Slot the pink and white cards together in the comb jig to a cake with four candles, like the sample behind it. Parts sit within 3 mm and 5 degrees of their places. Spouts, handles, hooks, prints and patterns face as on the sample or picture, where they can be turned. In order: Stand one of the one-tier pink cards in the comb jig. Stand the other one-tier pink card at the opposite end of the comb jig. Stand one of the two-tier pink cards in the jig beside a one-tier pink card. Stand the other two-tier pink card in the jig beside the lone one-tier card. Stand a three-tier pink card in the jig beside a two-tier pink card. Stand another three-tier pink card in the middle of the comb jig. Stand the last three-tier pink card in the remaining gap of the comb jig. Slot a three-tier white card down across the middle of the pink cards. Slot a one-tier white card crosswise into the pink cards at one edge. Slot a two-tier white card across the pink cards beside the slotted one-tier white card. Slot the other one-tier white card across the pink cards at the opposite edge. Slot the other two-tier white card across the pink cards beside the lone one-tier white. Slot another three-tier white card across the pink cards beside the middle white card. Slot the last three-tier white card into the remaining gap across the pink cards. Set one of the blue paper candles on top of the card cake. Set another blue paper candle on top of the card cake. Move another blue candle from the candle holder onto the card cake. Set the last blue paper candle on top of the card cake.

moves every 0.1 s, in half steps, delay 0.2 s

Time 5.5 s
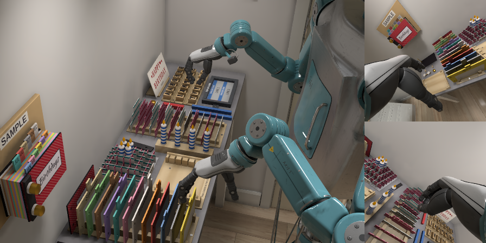C534 R522688594487599503404487525008t515536625i524558626m506558626e611684597 L525680448500600500600500501096t515512623i521394624m504394625e583646384

R542564527
R530584519
R517598510
R507602505
R502598501
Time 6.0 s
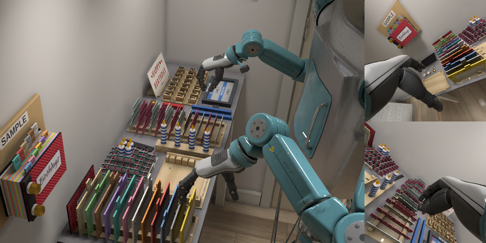C534 R532701601486599504404486524008t515536625i524558626m506558626e630682595 L525680448500600500600500501096t515512623i521394624m504394625e583646384

R501590498
R501578498
R500564500
R500546500
R498530499
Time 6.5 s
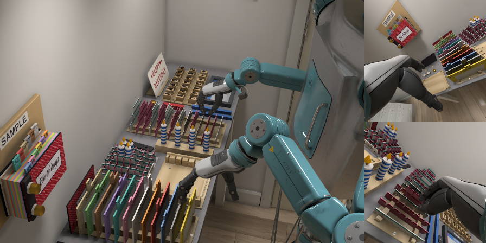C534 R533726601486599504404486524008t515536625i524558626m506558626e635683588 L525680448500600500600500501096t515512623i521394624m504394625e583646384

R500516500
hold
R500500500
hold
hold
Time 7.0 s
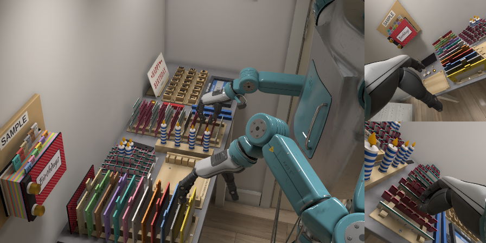C534 R533733601486599504404486524008t515536625i524558626m506558626e635684587 L525680448500600500600500501096t515512623i521394624m504394625e583646384

R500506500498500499500
R500512500500502497500
R498516499
R498518499500500500500
R500516500
R502514501
hold
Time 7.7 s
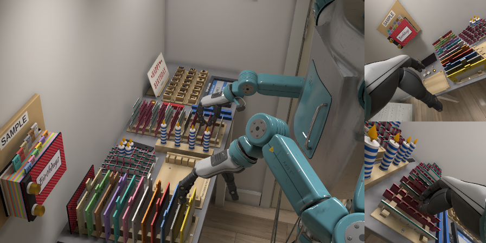C534 R533736601487599503404487525008t515536625i524558626m506558626e634684586 L525680448500600500600500501096t515512623i521394624m504394625e583646384

hold
R500502500t500503500i500496500m500497500
Rt500506500i500493500m500495500
Rm500495500
Ri499496499m500499500
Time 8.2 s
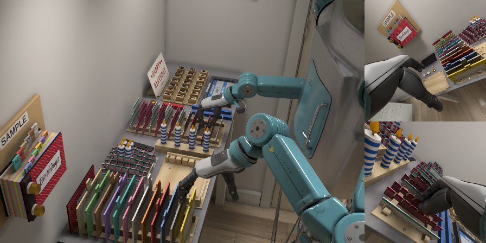C534 R533738601487599503404487525004t516537625i524556626m506556626e634684586 L525680448500600500600500501096t515512623i521394624m504394625e583646384

Rt500506498i499496498m500498499
Rt501510496i498495498m500496498
Rt501511496i498494498m500496498
Ri498493498m500495498
hold
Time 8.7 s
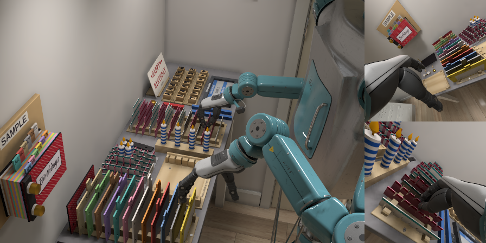C534 R533738601487599504404487525000t515540624i524553626m506553625e634684586 L525680448500600500600500501096t515512623i521394624m504394625e583646384

hold
R500494500
R500486500
R500476500
R500470500
